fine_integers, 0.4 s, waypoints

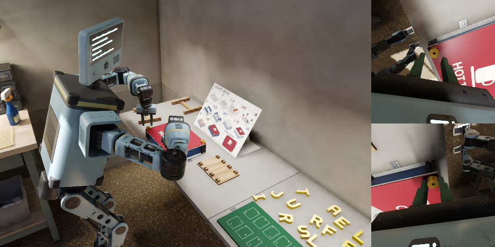R 384 -223 950, 0 26 -97, -100 1 0, 25. L 381 59 977, 0 0 -100, 83 -56 0, 37. Base. Camera -192 -1281 1842, 46 73 -51, 85 -53 1
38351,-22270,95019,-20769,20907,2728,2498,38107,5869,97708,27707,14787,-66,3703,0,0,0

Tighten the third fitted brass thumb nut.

38329,-22275,94828,-20784,20919,2725,19,38404,6184,97285,27713,14786,-35,3703,27,2,0
